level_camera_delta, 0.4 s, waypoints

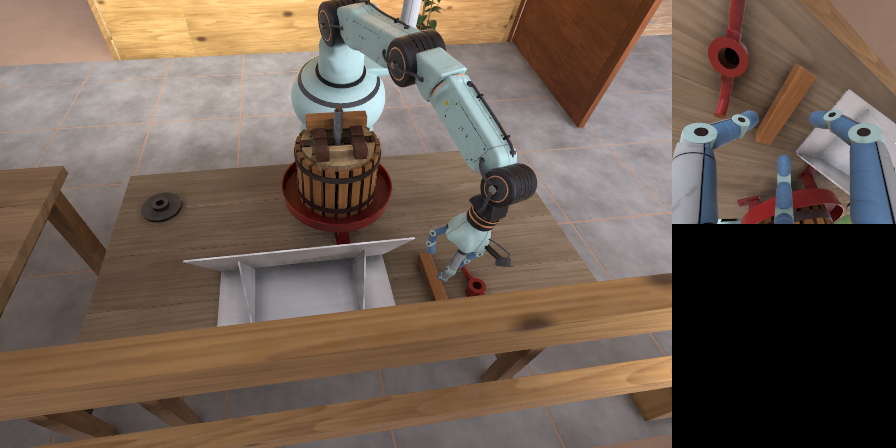R 267 715 491, -23 97 -2, -96 -23 -15, 66, tips 0 -41 147, 35 20 146, -35 21 146. Base. Camera 809, 1 76 65, 100 -2 0

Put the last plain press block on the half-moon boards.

R480479473503500473502t500499500i501501500m499500500 B500500500
